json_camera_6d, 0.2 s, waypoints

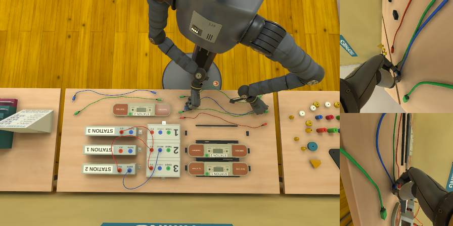R 104 -38 1269, -62 46 64, 49 86 -14, 0, tips 15 40 124, 15 60 126, 6 44 66, -9 40 58, -21 40 53. L 563 -36 1269, 67 -11 74, -33 -93 15, 0, tips 15 -38 124, 16 -59 126, 7 -44 65, -9 -41 57, -21 -40 52. Base. Camera 1261, 0 -15 -99
{"right": {"position": [0.104, -0.038, 1.269], "rotation": [0.616, -0.230, 0.754, 0.492, 0.859, -0.140], "gripper": 0.000, "thumb": [0.015, 0.040, 0.124], "index": [0.015, 0.060, 0.126], "middle": [0.006, 0.044, 0.066], "ring": [-0.009, 0.040, 0.058], "little": [-0.021, 0.040, 0.053]}, "left": {"position": [0.563, -0.036, 1.269], "rotation": [-0.669, 0.343, 0.659, -0.326, -0.933, 0.154], "gripper": 0.000, "thumb": [0.015, -0.038, 0.124], "index": [0.016, -0.059, 0.126], "middle": [0.007, -0.044, 0.065], "ring": [-0.009, -0.041, 0.057], "little": [-0.021, -0.040, 0.052]}, "base": [0.000, 0.000, 0.000]}

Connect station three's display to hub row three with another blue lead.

{"right": {"position": [0.106, -0.040, 1.265], "rotation": [0.616, -0.234, 0.752, 0.489, 0.862, -0.132], "gripper": 0.000, "thumb": [0.018, 0.066, 0.111], "index": [0.021, 0.030, 0.111], "middle": [0.006, 0.044, 0.063], "ring": [-0.009, 0.041, 0.057], "little": [-0.021, 0.041, 0.051]}, "left": {"position": [0.559, -0.039, 1.263], "rotation": [-0.677, 0.342, 0.652, -0.334, -0.932, 0.142], "gripper": 0.000, "thumb": [0.019, -0.066, 0.111], "index": [0.021, -0.027, 0.110], "middle": [0.007, -0.044, 0.063], "ring": [-0.010, -0.041, 0.057], "little": [-0.021, -0.041, 0.051]}, "base": [0.000, 0.000, 0.000]}
